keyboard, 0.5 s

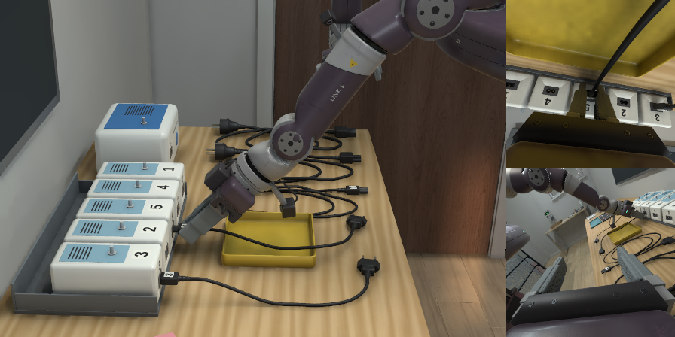R 189 444 1453, -6 14 -99, -94 33 10, 94. L -94 585 1100, -70 71 2, -3 0 -100, 19. Camera 622, 0 40 92, 100 -1 0

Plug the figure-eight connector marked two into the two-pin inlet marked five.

R> d1 L> a13 r1 x18
